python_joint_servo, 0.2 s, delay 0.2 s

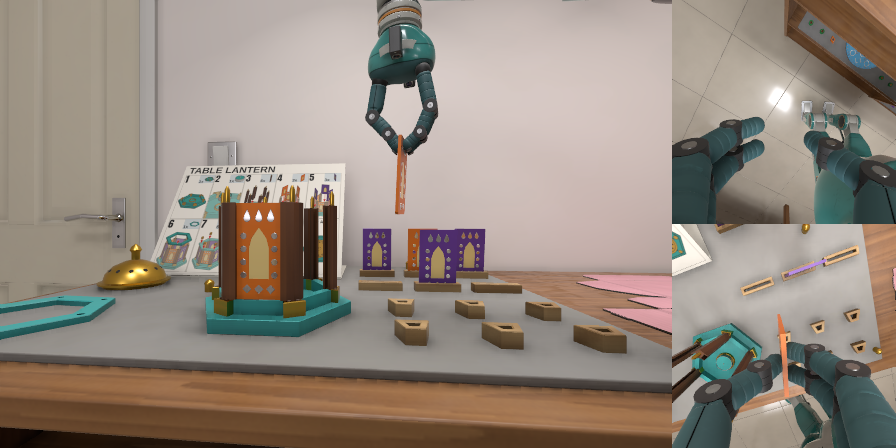R joints 137 77 -85 86 -68 107 -5, 515 -293 236, 1 -4 -100, -72 -70 2, 0, tips 0 -7 145, 12 7 146, -12 7 146. L joints 155 105 -91 122 -54 110 -37, 327 323 235, 0 0 -100, 0 -100 0, 35, tips 0 27 145, 12 -25 146, -12 -25 146. Torso joints 402. Base. Head -25 0. Camera 180 -38 122, 91 -42 0, -42 -91 0
right.servo_j([2.394, 1.351, -1.489, 1.498, -1.194, 1.873, -0.080])
right.gripper.move(0.000)
right.move_thumb(0.000, -0.007, 0.145)
right.move_index(0.012, 0.007, 0.146)
right.move_middle(-0.012, 0.007, 0.146)
left.servo_j([2.706, 1.841, -1.595, 2.132, -0.935, 1.925, -0.640])
left.gripper.move(0.035)
left.move_thumb(0.000, 0.027, 0.145)
left.move_index(0.012, -0.025, 0.146)
left.move_middle(-0.012, -0.025, 0.146)
torso.move(0.402)
base.move(0.000, 0.000, 0.000)
head.move(-0.430, 0.000)

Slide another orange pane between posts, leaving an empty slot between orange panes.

right.servo_j([2.508, 1.111, -1.571, 1.268, -1.133, 1.898, -0.586])
right.move_thumb(0.000, 0.017, 0.130)
right.move_index(0.012, -0.012, 0.137)
right.move_middle(-0.012, -0.011, 0.137)
left.servo_j([2.707, 1.842, -1.594, 2.131, -0.934, 1.926, -0.640])
left.gripper.move(0.036)
left.move_index(0.012, -0.026, 0.146)
left.move_middle(-0.012, -0.026, 0.146)
